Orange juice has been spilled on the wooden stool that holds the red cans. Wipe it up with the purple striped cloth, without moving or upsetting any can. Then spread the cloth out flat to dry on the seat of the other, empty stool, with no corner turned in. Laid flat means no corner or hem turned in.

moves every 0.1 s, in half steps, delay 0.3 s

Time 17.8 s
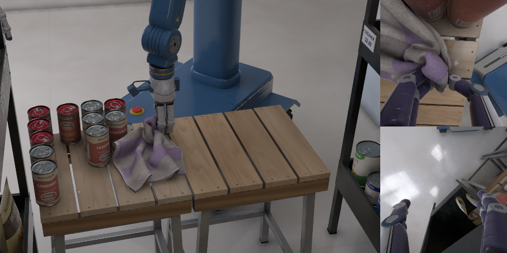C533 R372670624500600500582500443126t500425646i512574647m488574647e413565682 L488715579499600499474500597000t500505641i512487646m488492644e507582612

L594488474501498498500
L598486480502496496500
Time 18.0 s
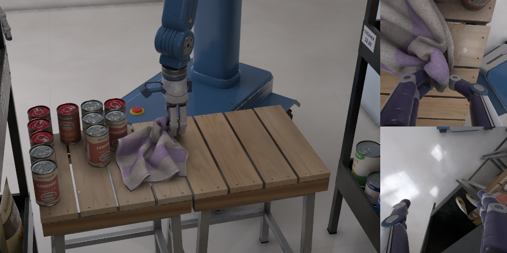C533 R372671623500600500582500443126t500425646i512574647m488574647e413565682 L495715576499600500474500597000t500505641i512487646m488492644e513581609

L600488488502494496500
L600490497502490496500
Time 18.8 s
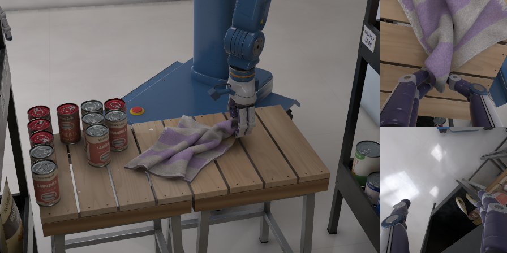C533 R372671623500600500582500443126t500425646i512574647m488574647e413566682 L535712573500600502462498592000t500505641i512487646m488492645e550578601

L542494542502480496500m500520489
L547496558502472496500
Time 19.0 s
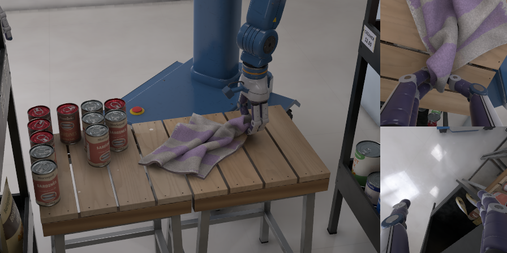C533 R372670623500600500582500443126t500425646i512574647m488574647e413566682 L542712578500600502452498588000t500505641i512488646m488492645e562577602

L548498574503464495500
L541498582505460494500
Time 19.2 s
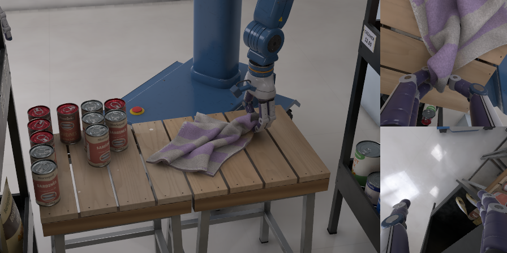C533 R372671623500600500582500443126t500425646i512574647m488574647e413566682 L545712580500600502448498585000t500505641i512488646m488491645e565578603

L532500586509458491500
L530500587512458490500
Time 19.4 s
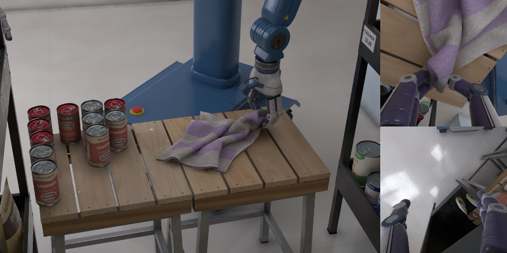C533 R372670623500600500582500443126t500425646i512574647m488574647e413566682 L550713588501600503435498576000t500505641i512488646m488491645e577579606

L526498581512462490500
L519496555508476493500
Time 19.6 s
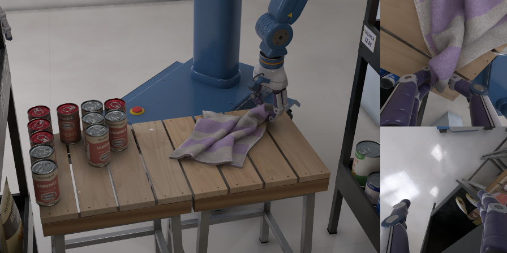C533 R372670623500600500582500443126t500425646i512574647m488574647e413566682 L553713594502600505427498568000t500505641i512489645m488492645e581580607

L512496524504490497500
hold
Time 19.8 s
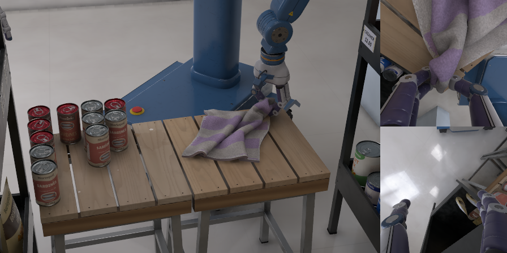C533 R372671623500600500582500443126t500425646i512574647m488574647e413566682 L555714602504599510417498556000t500505641i512489645m488492645e586581609

hold
hold
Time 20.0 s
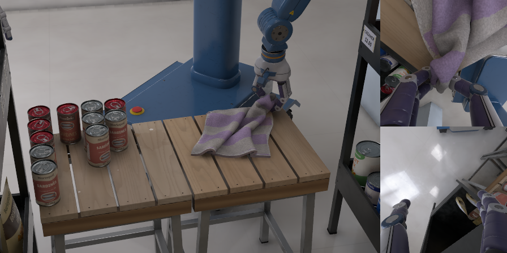C533 R372670623500600500582500443126t500425646i512574647m488574647e413565682 L556714606505599512413498550000t500505641i512489645m488492645e589583611

Lt500478487
Lt500488493i500514493m500511494
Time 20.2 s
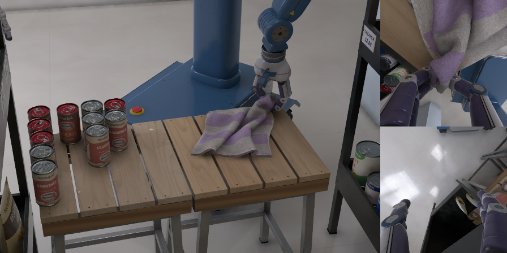C533 R372671623500600500582500443126t500425646i512574647m488574647e413565682 L556714606505599512413498550000t500505641i512489645m488492645e590583611

Lt500508502i500496499m500494500
Lt500523504i500484501m500481502
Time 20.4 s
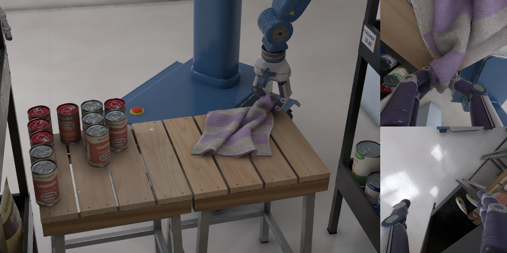C533 R372670623500600500582500443126t500425646i512574647m488574647e413565682 L556714606505599512413498550000t500505641i512489645m488492645e589583611

Lt500526505i500482501m500479502
Lt500523503i500484501
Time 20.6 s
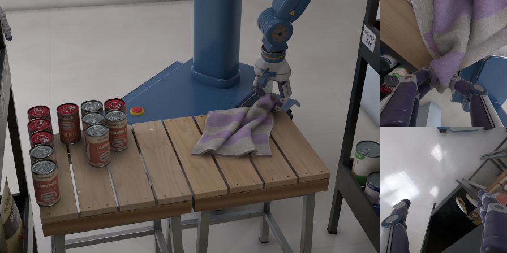C533 R372671623500600500582500443126t500425646i512574647m488574647e413565682 L556714606505599512413498550000t500505641i512488646m488491645e589583611

Lt500509501i500493501m500493501
Lt500501500i500499500m500498500
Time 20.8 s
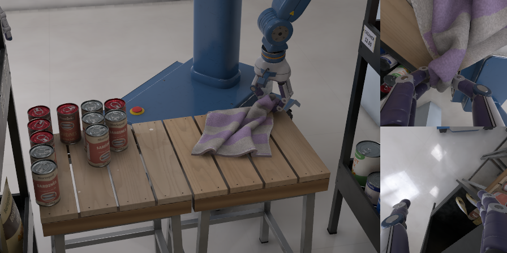C533 R372670623500600500582500443126t500425646i512574647m488574647e413565682 L556714606505599512413498550020t500518644i512480646m488482646e589583611

L505488507501500498500
L504464505501500489500t500498500
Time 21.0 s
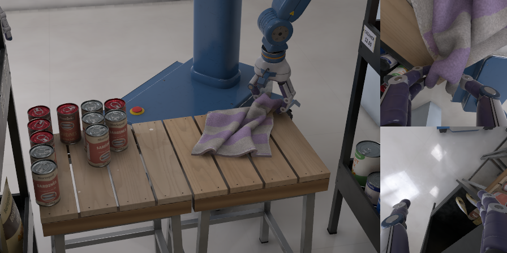C533 R372670623500600500582500443126t500425646i512574647m488574647e413565682 L556714606505599512413498550045t500533646i512470647m488471647e589583611

L504440497497500483500t500494500i500506500m500506500
L501436485497500485500t500488500i500512500m500512500
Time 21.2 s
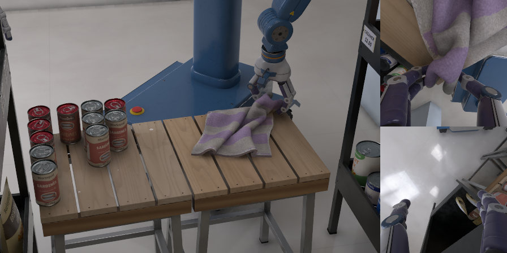C533 R372670623500600500582500443126t500425646i512574647m488574647e413565682 L556714606505599512413498550044t500532646i512470647m488471647e589583611

L499442468497498492500t500488500i500512500m500512500
L493450444495494502500t500493498i500505499m500505499
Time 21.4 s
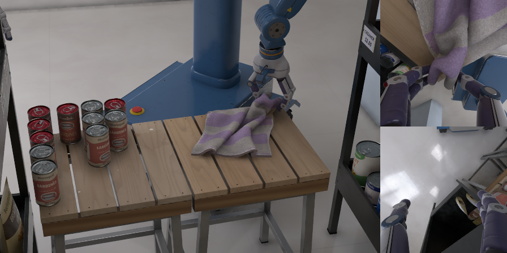C533 R372671623500600500582500443126t500425646i512574647m488574647e413565682 L556710606510599512413503550043t500531646i512471647m488471647e589582611

L486462426492492512500t500481492i500515495m500515495
L483472410490490515500t500470485i500523490m500524490
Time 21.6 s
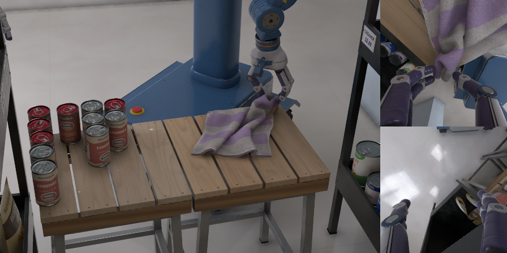C533 R372670624500600500582500443126t500425646i512574647m488574647e413566682 L555704603514598510414507550029t500523646i512478647m488478647e591579613

L482480403490490515500t500501502i500501501m500501501
L479488397492488512500t500502503i500500501m500500501
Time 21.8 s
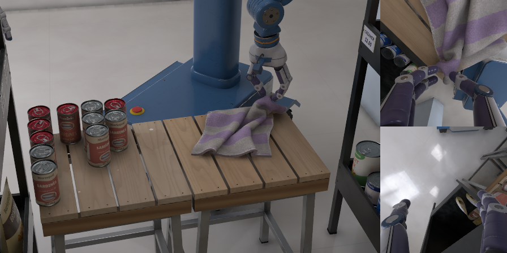C533 R372671623500600500582500443126t500425646i512574647m488574647e413566682 L552699593511599508412506546015t500516643i512484645m488484645e591575613

L476494398494488508500t500514507i500491504m500491504
L474500397493490505500
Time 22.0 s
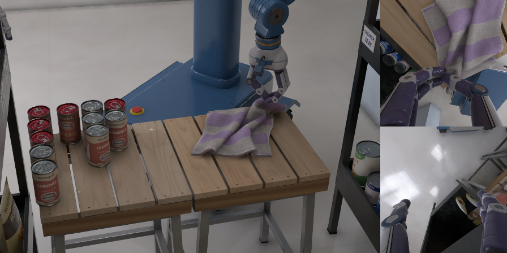C533 R372670624500600500582500443126t500425646i512574647m488574647e413565682 L550697585506600505410503544000t500501637i512495641m488495642e589574613

L475502404494490504500i500495502m500495502
L484500444496494503500
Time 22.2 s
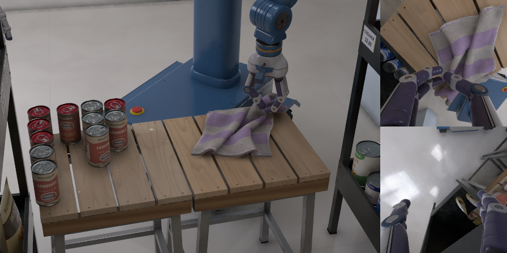C533 R372670623500600500582500443126t500425646i512574647m488574647e413565682 L546697570502600503408501539002t500509643i512490644m488490644e574570607

hold
hold
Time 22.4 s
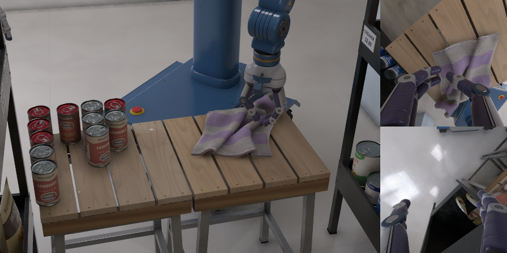C533 R372671623500600500582500443126t500425646i512574647m488574647e413565682 L544698561501600501407501536010t500514645i512487646m488487646e568571605

L507494508
hold
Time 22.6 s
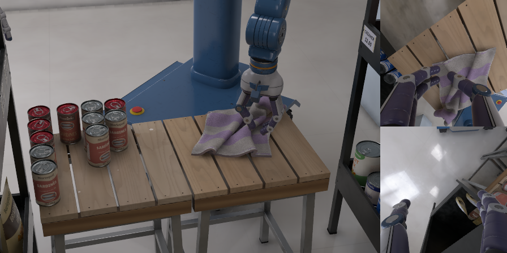C533 R372671623500600500582500443126t500425646i512574647m488574647e413565682 L542698555501600501406500535013t500516645i512485646m488486646e561573603

L508500506500500500500
L513518514500508500500
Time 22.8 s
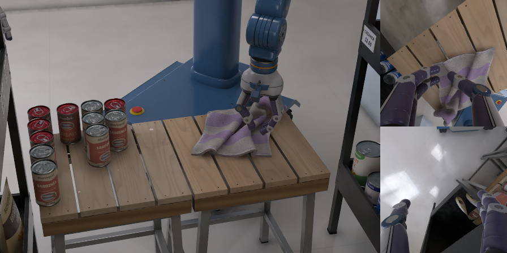C533 R372670623500600500582500443126t500425646i512574647m488574647e413565682 L542698555500600500406500535013t500516645i512485646m488486646e561573603

L519538519500518500500
L523550521500522500500
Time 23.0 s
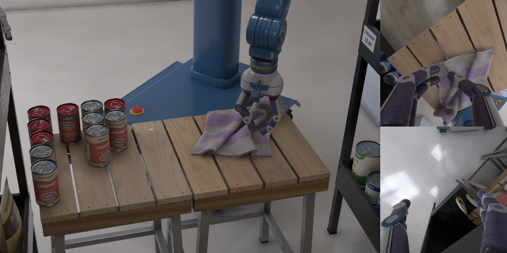C533 R372671623500600500582500443126t500425646i512574647m488574647e413565682 L542698555500600500406500535013t500516645i512485646m488486646e561573603

L523552521498522499500
L522552523498524499500
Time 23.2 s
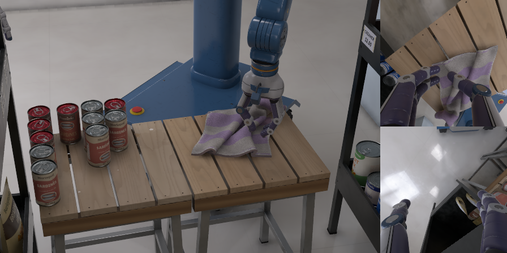C533 R372670624500600500582500443126t500425646i512574647m488574647e413565682 L543703557500600501409499541013t500516645i512485646m488486646e561576602

L522544518500520500500
L536526505500506500500
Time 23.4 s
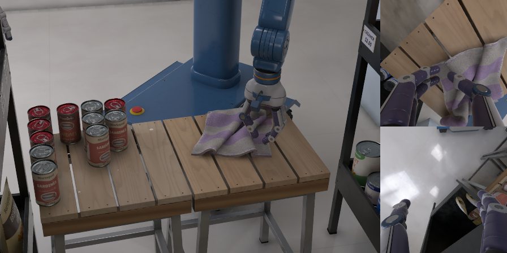C533 R372670623500600500582500443126t500425646i512574647m488574647e413565682 L545707558499600501412499547013t500516645i512485646m488486646e560578602

L549506492498490499500
L559500485498482499500
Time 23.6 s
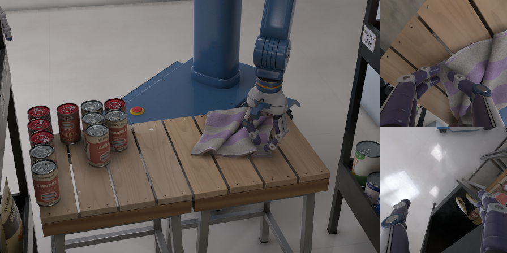C533 R372670623500600500582500443126t500425646i512574647m488574647e413565682 L547715560500600501417499555013t500516645i512485646m488486646e558584600

L561500482501480498500
L561500482501480498500i500497502
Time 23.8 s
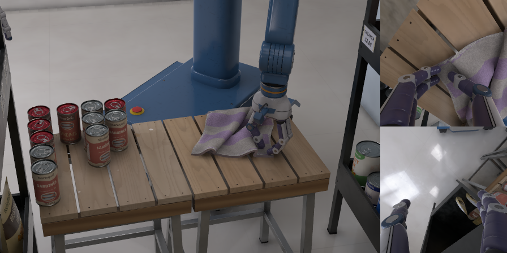C533 R372670624500600500582500443126t500425646i512574647m488574647e413565682 L550715559499600500416499555013t500516645i512487645m488486646e559585600

L558500483501480498500i500496502
L561500482499478497500i500496502
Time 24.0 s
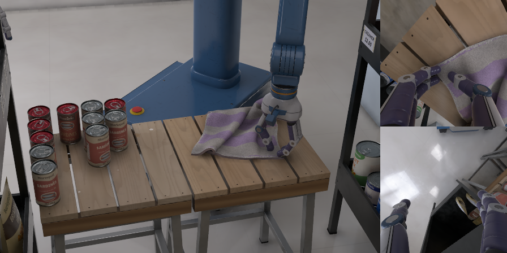C533 R372670624500600500582500443126t500425646i512574647m488574647e413565682 L558715556499600500412499547013t500516645i512487645m488486646e564587601

L559500481499480497500
L561500482499480497500i500496502
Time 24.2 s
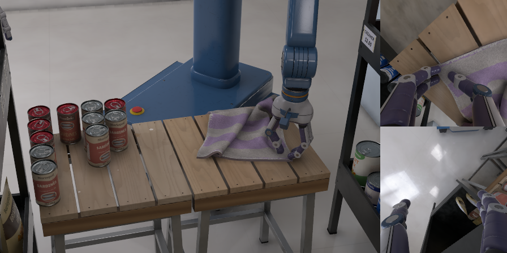C533 R372671624500600500582500443126t500425646i512574647m488574647e413566682 L562715555499600500410499543013t500517645i512487646m488486646e565588601

L553496484501482498500t500498500
L522470491501488498500t500498500i500495502
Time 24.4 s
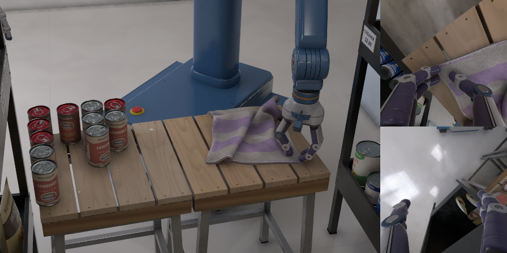C533 R372670624500600500582500443126t500425646i512574647m488574647e413565682 L567715552499600500407499536015t500518646i512486646m488485646e568590602

L483440498
L447426502499500497500i500499500
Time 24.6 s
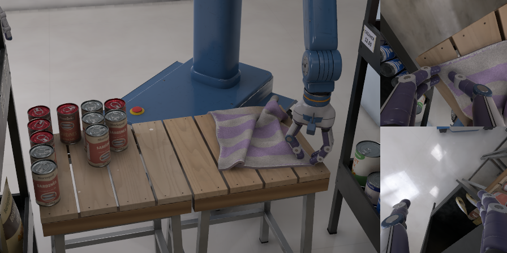C533 R372670624500600500582500443126t500425646i512574647m488574647e413565682 L573715550499600500405499530014t500517645i512486646m488485646e569592602

L425430506499502497500t500501500i500502499
L406444508501504498500t500501500
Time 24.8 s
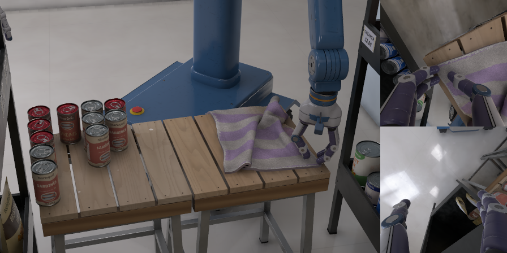C533 R372671623500600500582500443126t500425646i512574647m488574647e413566682 L572710548499600500404499527014t500515645i512483648m488485646e572589603

L395458507503506499500i500502499
L389472506500506500500
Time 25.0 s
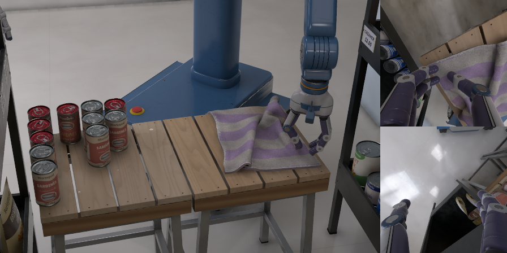C533 R372670624500600500582500443126t500425646i512574647m488574647e413566682 L566705548500600500404500528014t500515645i512483648m488485646e572585603

L383482505500504500500
L383496505500504500500
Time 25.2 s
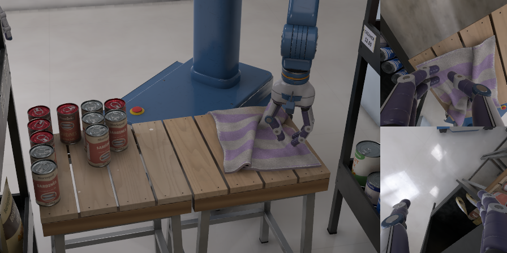C533 R372670623500600500582500443126t500425646i512574647m488574647e413565682 L556700548500600500404500529014t500516645i512484647m488485646e568580603

L388502503499506502500
L428504504
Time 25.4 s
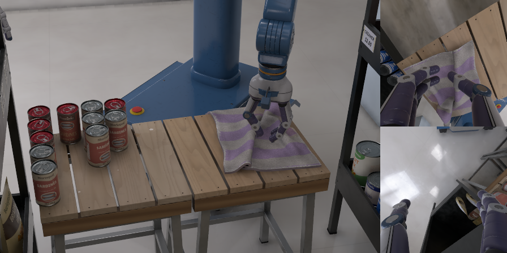C533 R372670623500600500582500443126t500425646i512574647m488574647e413565682 L543697548501600500405501532014t500516645i512485647m488485646e560576602

L477500506
hold
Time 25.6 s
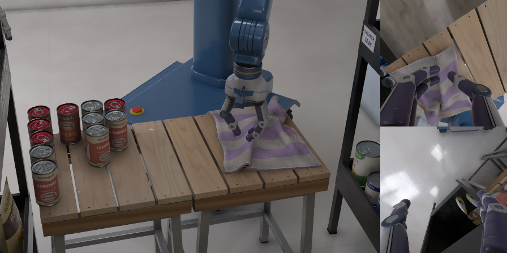C533 R372671623500600500582500443126t500425646i512574647m488574647e413565682 L527698548501600500406501534014t500516645i512485647m488485646e544577601

hold
hold
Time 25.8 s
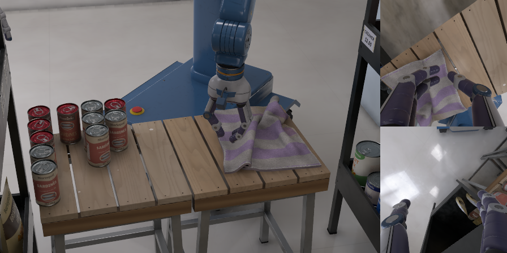C533 R372671623500600500582500443126t500425646i512574647m488574647e413565682 L523698548501600500406501535014t500516646i512485647m488485646e542577601

hold
L513518500500502500500
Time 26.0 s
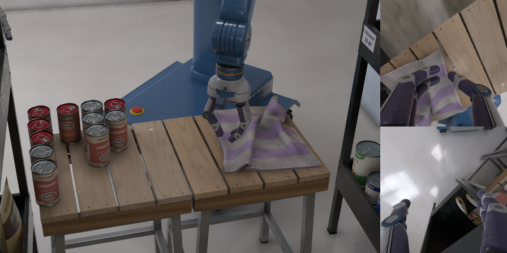C533 R372670623500600500582500443126t500425646i512574647m488574647e413565682 L523698548500600500406500534014t500516645i512485647m488485646e541577601

L521542498500506500500
L524554497500508500500
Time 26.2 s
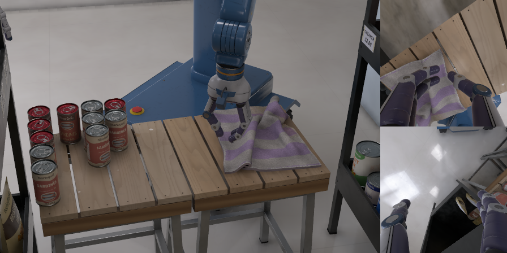C533 R372671623500600500582500443126t500425646i512574647m488574647e413565682 L523698548500600500406500534014t500516645i512485647m488485646e542577601

L524552497500508500500
L524550497498508499500
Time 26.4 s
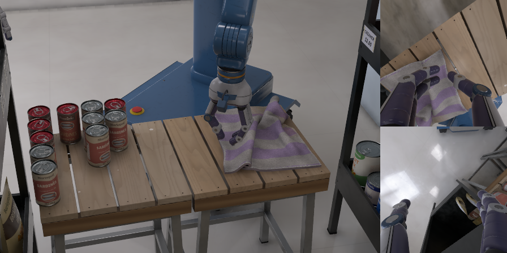C533 R372670624500600500582500443126t500425646i512574647m488574647e413565682 L524701548500600500407500536014t500516645i512485647m488485646e542579601

L521546495498506499500
L495528484496500500500
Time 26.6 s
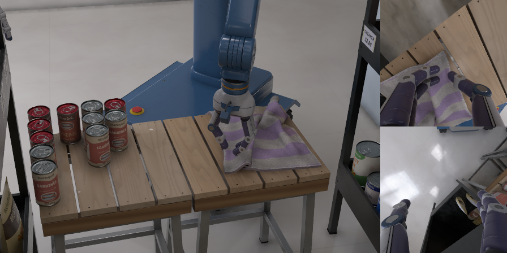C533 R372671623500600500582500443126t500425646i512574647m488574647e413565682 L527708547500600501408499539014t500516646i512485647m488485646e541584600

L469506473493496501500
L457504465492492503500m500497502
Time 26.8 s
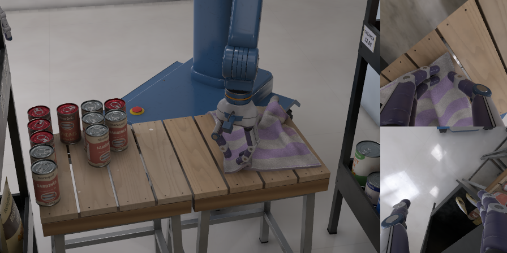C533 R372670623500600500582500443126t500425646i512574647m488574647e413565682 L529713546500600500409500541014t500516645i512485647m488485646e540590600

L456502464494490504500
L459502470494492504500m500496503
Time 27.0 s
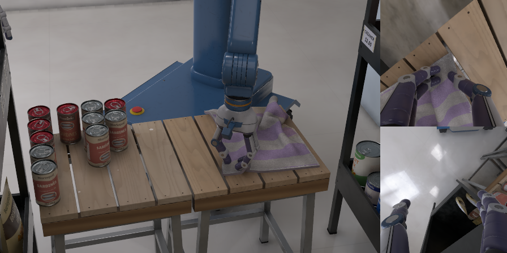C533 R372670624500600500582500443126t500425646i512574647m488574647e413565682 L527715543500600499409500541012t500516645i512486646m488488645e539595600

L463500476494494504500m500495503
L473488491i500498501
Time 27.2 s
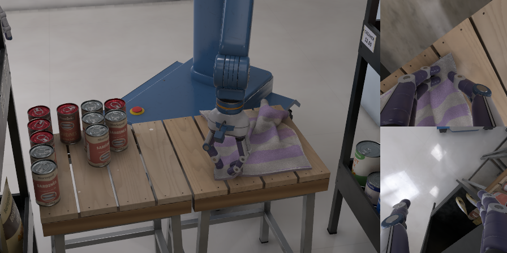C533 R372670624500600500582500443126t500425646i512574647m488574647e413565682 L522715538499600496408501538012t500516645i512486646m488488645e536599601

L490468511501504498500i500499501m500495503
L503448529505510496500
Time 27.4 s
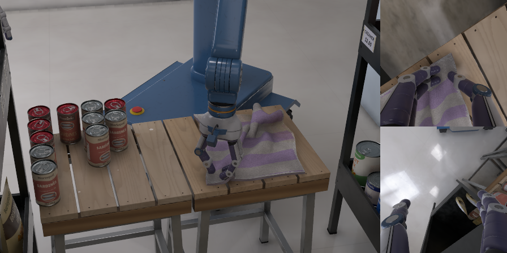C533 R372670624500600500582500443126t500425646i512574647m488574647e413565682 L517715534498600495407500536013t500516645i512486646m488487645e533604602

L511440548505518496500m500499500
L515446566505526498500i500501499m500502498
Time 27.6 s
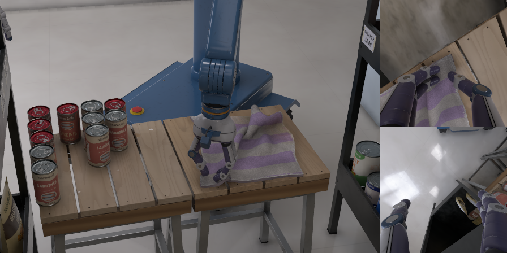C533 R372671623500600500582500443126t500425646i512574647m488574647e413566682 L515714533498600494407500536014t500516645i512485647m488484647e531607603

L520452584505534498500m500503498
L521458599505540498500
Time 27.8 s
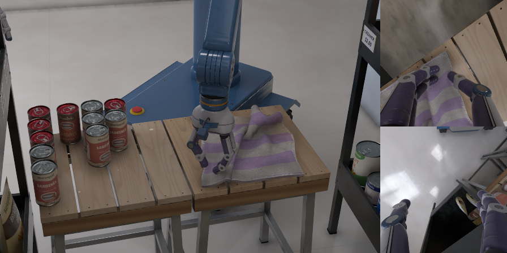C533 R372671623500600500582500443126t500425646i512574647m488574647e413565682 L514708536500600496409501540016t500516645i512484647m488482649e531599602

L526464608504544497500
L528474609502544496500
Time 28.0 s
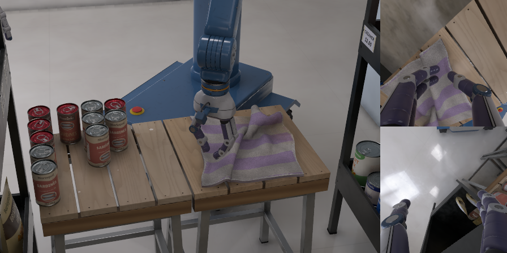C533 R372670623500600500582500443126t500425646i512574647m488574647e413566682 L516702546499600498415500553014t500516645i512485647m488484647e535582601

L527484613504546497500
L527494615506546496500
